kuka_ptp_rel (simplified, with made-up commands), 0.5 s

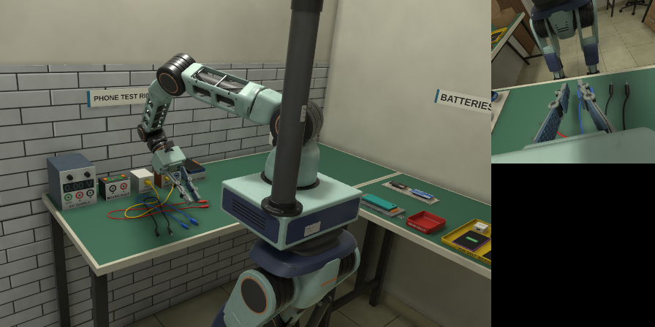R joints -25 75 -28 71 22 95 165, 396 56 89, -79 -13 -60, -14 99 -2, 21. Torso joints 399. Base. Camera -620 714 657, 71 -61 -34, -63 -77 8

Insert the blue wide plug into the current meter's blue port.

PTP_REL {A1 0.80, A2 -0.05, A3 0.26, A4 1.11, A5 1.36, A6 -1.25, A7 0.02}
